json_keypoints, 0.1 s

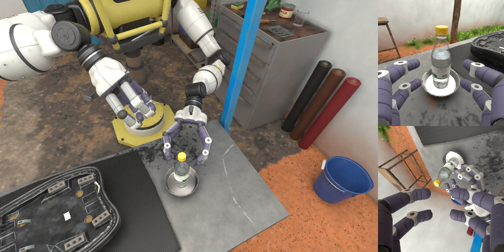R 738 -362 340, 68 25 -69, -70 48 -52, 44, tips 29 -35 211, 29 35 211, -29 34 210, -29 -34 211. L 841 -276 125, 59 -74 -31, -78 -62 0, 109, tips 29 68 234, 29 -67 234, -29 -67 234, -29 68 234. Camera 1187 -604 868, -47 47 -75, 67 74 4
{"right": {"points": [656.5, -391.8, 422.8, 760.8, -377.3, 356.9, 715.5, -346.2, 323.4], "thumb": [29.2, -35.2, 210.9], "index": [29.5, 34.8, 210.6], "middle": [-29.5, 34.2, 210.4], "ring": [-29.5, -34.2, 210.7]}, "left": {"points": [769.4, -187.0, 162.5, 790.2, -316.5, 125.3, 891.3, -235.7, 125.5], "thumb": [29.5, 67.9, 234.1], "index": [29.5, -67.1, 234.2], "middle": [-29.5, -67.4, 234.3], "ring": [-29.5, 67.5, 234.3]}}

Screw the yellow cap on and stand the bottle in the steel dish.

{"right": {"points": [656.5, -391.4, 423.1, 760.8, -377.1, 357.0, 715.3, -345.9, 323.5], "index": [29.5, 34.5, 210.9], "middle": [-29.5, 33.6, 210.5], "ring": [-29.5, -34.5, 210.8]}, "left": {"points": [748.1, -156.9, 177.4, 767.4, -286.9, 140.6, 869.7, -206.5, 140.3], "thumb": [29.5, 68.3, 234.1], "index": [29.5, -67.5, 234.1], "middle": [-29.5, -68.0, 234.2], "ring": [-29.5, 68.0, 234.2]}}
